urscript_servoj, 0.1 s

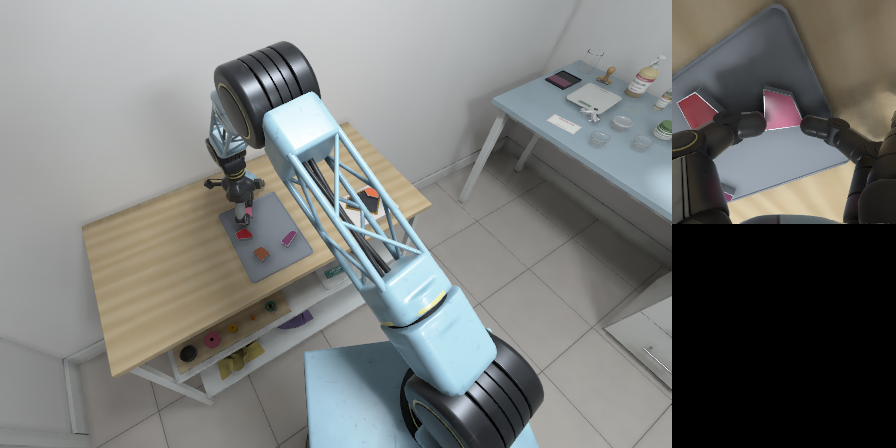R joints -33 57 -2 83 2 41 37, 720 402 17, 0 0 -100, 99 -13 0, 35, tips 0 -31 158, 30 120 161, 0 27 160, -30 120 161. Torso joints 540. Camera 13 195 881, 58 -7 -81, -13 -99 0
servoj([-0.5677, 0.9925, -0.0324, 1.4417, 0.0430, 0.7129, 0.6517])
rq_move(197)
set_thumb([0.000, -0.031, 0.158])
set_index([0.030, 0.120, 0.161])
set_middle([0.000, 0.027, 0.160])
set_ring([-0.030, 0.120, 0.161])
set_torso([0.540])

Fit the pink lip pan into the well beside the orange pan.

servoj([-0.5661, 0.9618, -0.0351, 1.4529, 0.0448, 0.7321, 0.6557])
rq_move(222)
set_thumb([0.000, -0.029, 0.157])
set_index([0.030, 0.116, 0.164])
set_middle([0.000, 0.025, 0.159])
set_ring([-0.030, 0.113, 0.166])
